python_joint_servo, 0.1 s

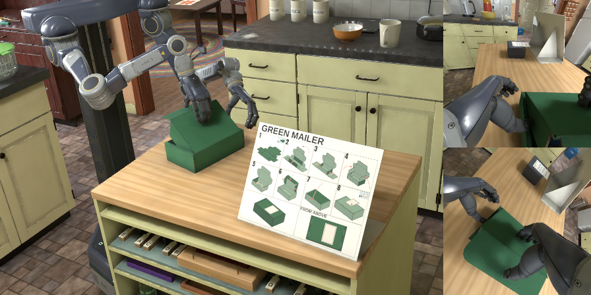R joints 6 76 -64 73 54 -99 51, 528 9 154, -34 -3 -94, 94 8 -34, 81, tips 15 -1 125, 21 96 126, 4 96 125, -12 96 121, -27 95 107. L joints 26 27 -28 92 32 -66 35, 593 134 82, 16 -64 -75, -96 -27 2, 70, tips 18 -4 124, 21 -89 125, 4 -89 125, -13 -89 122, -28 -90 109. Torso joints 601. Base. Camera 1872 -1029 885, -68 57 -46, 68 73 -9
right.servo_j([0.110, 1.328, -1.121, 1.275, 0.937, -1.730, 0.895])
right.gripper.move(0.081)
right.move_thumb(0.015, -0.001, 0.125)
right.move_index(0.021, 0.096, 0.126)
right.move_middle(0.004, 0.096, 0.125)
right.move_ring(-0.012, 0.096, 0.121)
right.move_little(-0.027, 0.095, 0.107)
left.servo_j([0.461, 0.467, -0.481, 1.598, 0.562, -1.150, 0.604])
left.gripper.move(0.070)
left.move_thumb(0.018, -0.004, 0.124)
left.move_index(0.021, -0.089, 0.125)
left.move_middle(0.004, -0.089, 0.125)
left.move_ring(-0.013, -0.089, 0.122)
left.move_little(-0.028, -0.090, 0.109)
torso.move(0.601)
base.move(0.000, 0.000, 0.000)

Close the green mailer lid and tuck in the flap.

right.servo_j([0.107, 1.328, -1.122, 1.266, 0.937, -1.728, 0.892])
right.gripper.move(0.085)
right.move_thumb(0.015, -0.003, 0.124)
right.move_index(0.021, 0.099, 0.125)
right.move_middle(0.004, 0.097, 0.125)
right.move_ring(-0.012, 0.097, 0.121)
right.move_little(-0.027, 0.098, 0.106)
left.servo_j([0.465, 0.446, -0.487, 1.588, 0.552, -1.122, 0.569])
left.gripper.move(0.067)
left.move_thumb(-0.003, -0.007, 0.122)
left.move_little(-0.028, -0.091, 0.109)
